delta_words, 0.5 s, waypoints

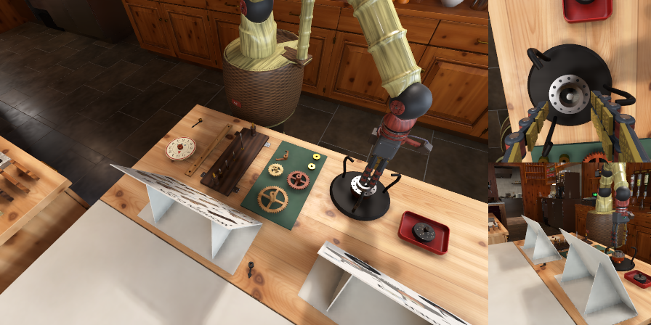R 349 666 462, 1 100 0, -55 1 -84, 62. Base. Camera 810, -6 78 62, 100 8 0

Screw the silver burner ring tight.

R left 1 up 89 tipaway 0 open 53 B500500500
